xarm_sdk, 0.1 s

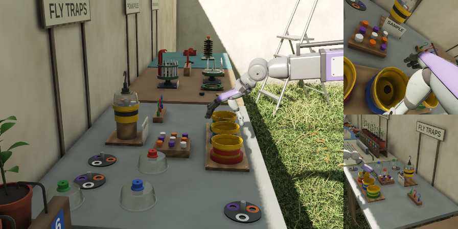R 682 -194 98, 0 0 -100, 86 -50 0, 93, tips 15 -22 116, 21 116 112, 4 114 117, -13 117 112, -28 113 90. Base. Camera 833 1066 521, 3 -95 -30, -100 -4 0
arm.set_servo_cartesian([682.3, -194.0, 97.9, 180.0, 0.1, 59.7])
arm.set_gripper_position(850)
arm.move_thumb(14.8, -22.3, 116.1)
arm.move_index(21.2, 115.6, 112.3)
arm.move_middle(3.8, 114.0, 116.6)
arm.move_ring(-12.6, 116.9, 112.2)
arm.move_little(-28.4, 112.7, 90.0)
base.move(0.0, 0.0, 0.0)

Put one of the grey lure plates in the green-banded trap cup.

arm.set_gripper_position(727)
arm.move_thumb(16.4, -12.0, 121.2)
arm.move_index(16.0, 104.8, 117.8)
arm.move_middle(5.3, 48.4, 101.5)
arm.move_ring(-11.6, 50.8, 103.3)
arm.move_little(-24.9, 66.4, 99.7)
base.move(-0.1, 0.1, 0.0)
